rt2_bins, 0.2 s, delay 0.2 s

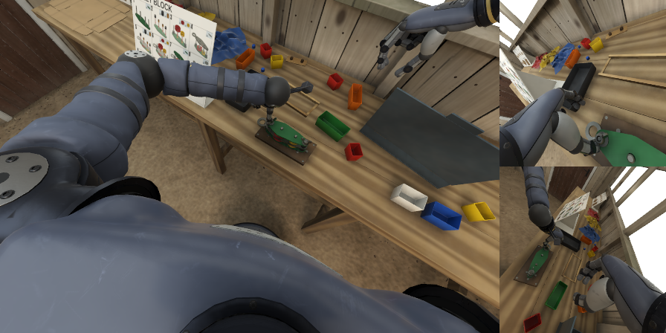R 579 -162 1183, 0 0 -100, 46 89 0, 24, tips 15 27 124, 23 66 126, 6 66 125, -10 40 66, -22 39 59. L 566 125 932, 0 0 -100, -82 -57 0, 77, tips 16 2 124, 24 -90 125, 6 -90 125, -10 -40 66, -21 -39 59. Base. Head 20 66. Camera 106 19 1479, 38 14 -91, 33 -94 0

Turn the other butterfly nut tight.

0 128 128 128 128 128 128 191 128 128 128 128 128 128 128 128 128 128 128 128 128 128 128 134 126 128 128 128 128 68 127 127 128 128 128 128 128 128 128 128 128 128 128 128 128 128 128 128 128 128
